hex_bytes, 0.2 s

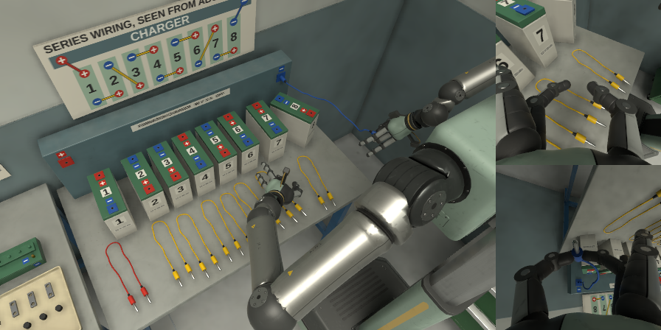R 490 1003 844, -48 82 33, -56 0 -83, 10, tips 0 -15 129, 23 88 141, 0 12 132, -23 77 145. L 161 1032 650, 36 55 75, 88 6 -47, 25, tips 0 23 145, 23 -100 132, 0 -20 146, -23 -102 129. Base. Camera 1918, 2 82 57, 100 -2 0

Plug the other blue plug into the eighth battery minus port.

76684E84F7067047BEFFF80080080080080080080080080080080080098B8888F6916798724D78800800800800800800800800800800800800800800800
